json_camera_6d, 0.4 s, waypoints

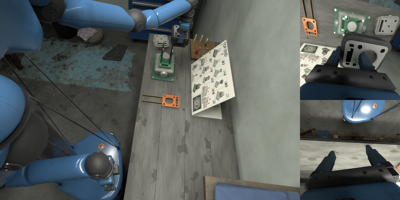R -161 315 794, 2 50 87, -14 -86 50, 94. L 183 -374 1131, -8 51 86, 11 -85 51, 55. Base. Camera 1046, 8 -51 -86
{"right": {"position": [-0.161, 0.315, 0.794], "rotation": [-0.989, 0.135, -0.054, -0.144, -0.856, 0.497], "gripper": 0.094}, "left": {"position": [0.183, -0.374, 1.131], "rotation": [-0.991, -0.131, -0.010, 0.107, -0.852, 0.512], "gripper": 0.055}, "base": [0.000, 0.000, 0.000]}

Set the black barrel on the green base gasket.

{"right": {"position": [-0.162, 0.316, 0.793], "rotation": [-0.989, 0.136, -0.053, -0.144, -0.857, 0.495], "gripper": 0.094}, "left": {"position": [0.116, -0.335, 1.116], "rotation": [-0.993, -0.121, -0.014, 0.097, -0.858, 0.504], "gripper": 0.046}, "base": [0.000, 0.000, 0.000]}
